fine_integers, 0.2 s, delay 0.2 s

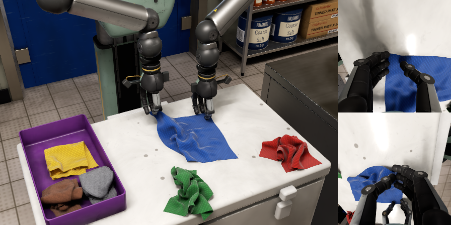R 436 -83 929, 10 -1 -100, -99 9 -10, 0, tips 0 -6 143, 23 4 144, 0 11 147, -23 4 145. L 459 103 873, 0 1 -100, 99 -12 0, 23, tips 0 21 145, 23 -20 147, 0 -19 147, -23 -19 147. Base. Camera 1491 -527 1780, -72 34 -60, 43 90 0
43557,-8328,92900,-20723,22667,-1093,0,0,-565,14305,2303,389,14425,0,1069,14704,-2303,386,14465,45860,10331,87318,-23440,-20798,-119,2284,0,2125,14525,2303,-1983,14684,0,-1929,14689,-2303,-1930,14675,0,0,0

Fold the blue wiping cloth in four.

43566,-8338,92896,-20725,22666,-1100,0,0,-17,14067,2303,463,14431,0,269,14383,-2303,441,14463,45869,10350,86944,-23436,-20799,-120,2264,0,2116,14532,2303,-2025,14716,0,-1916,14694,-2303,-1918,14727,12,0,-1
